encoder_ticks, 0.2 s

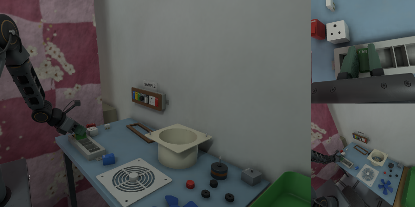R joints -57 31 124 -105 37 -33, 402 324 867, 76 8 -65, 12 -99 0, 20. Torso joints 462. Base. Camera 207 -607 1242, 52 81 -27, 84 -55 -1
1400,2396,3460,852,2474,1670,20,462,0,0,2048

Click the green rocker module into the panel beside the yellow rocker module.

1399,2398,3459,851,2476,1672,35,462,0,0,2048
